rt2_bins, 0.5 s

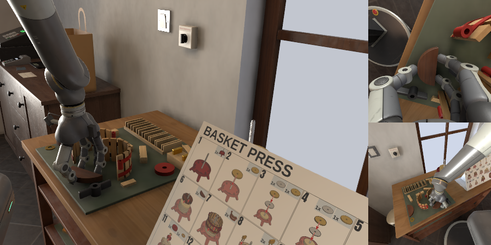R 292 344 835, 4 5 -100, 66 75 7, 77, tips 0 -41 172, 30 26 181, 0 59 178, -30 26 181. Base. Camera 345 -508 1316, 25 89 -38, 97 -26 3

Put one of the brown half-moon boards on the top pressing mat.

0 145 122 188 128 128 123 151 128 128 128 128 128 128 128 128 128 128 128 128 128 128 128
